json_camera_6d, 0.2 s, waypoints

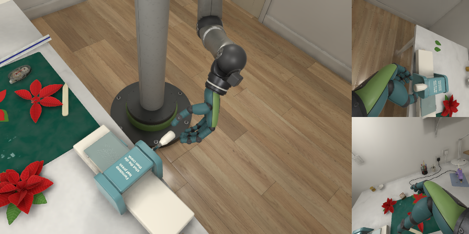R -407 -333 634, 21 97 10, -97 22 -12, 96, tips 15 -12 123, 21 106 124, 4 106 125, -13 107 122, -28 104 102. L 12 36 701, -89 44 11, -46 -83 -33, 36, tips 15 -21 124, 21 -73 125, 4 -72 125, -12 -73 122, -27 -74 109. Camera 1494, 8 -56 -82
{"right": {"position": [-0.407, -0.333, 0.634], "rotation": [0.141, 0.067, -0.988, -0.967, 0.222, -0.123], "gripper": 0.096, "thumb": [0.015, -0.012, 0.123], "index": [0.021, 0.106, 0.124], "middle": [0.004, 0.106, 0.125], "ring": [-0.013, 0.107, 0.122], "little": [-0.028, 0.104, 0.102]}, "left": {"position": [0.012, 0.036, 0.701], "rotation": [0.053, 0.343, -0.938, -0.456, -0.827, -0.328], "gripper": 0.036, "thumb": [0.015, -0.021, 0.124], "index": [0.021, -0.073, 0.125], "middle": [0.004, -0.072, 0.125], "ring": [-0.012, -0.073, 0.122], "little": [-0.027, -0.074, 0.109]}}

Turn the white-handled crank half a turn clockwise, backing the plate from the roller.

{"right": {"position": [-0.407, -0.333, 0.634], "rotation": [0.141, 0.067, -0.988, -0.967, 0.223, -0.123], "gripper": 0.096, "thumb": [0.015, -0.012, 0.123], "index": [0.021, 0.106, 0.124], "middle": [0.004, 0.106, 0.125], "ring": [-0.013, 0.107, 0.122], "little": [-0.028, 0.104, 0.102]}, "left": {"position": [-0.010, 0.051, 0.689], "rotation": [0.053, 0.342, -0.938, -0.456, -0.827, -0.327], "gripper": 0.029, "thumb": [0.015, -0.025, 0.124], "index": [0.021, -0.069, 0.125], "middle": [0.004, -0.068, 0.125], "ring": [-0.012, -0.068, 0.122], "little": [-0.027, -0.072, 0.109]}}
